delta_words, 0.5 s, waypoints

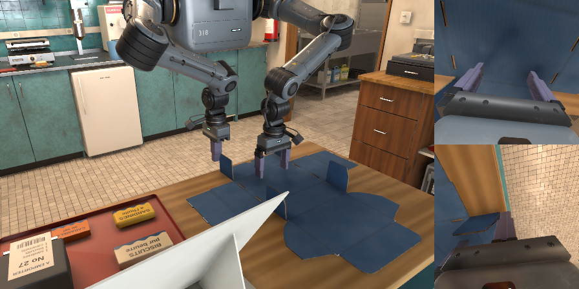R -13 490 977, 0 100 0, -53 0 85, 0. L 167 509 923, 0 100 0, -85 0 -53, 94. Base. Camera 537, -1 41 91, 100 2 0

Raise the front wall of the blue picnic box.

R right 3 up 2 near 7 tipaway 0 L left 1 down 14 near 2 tipaway 0 B500500500
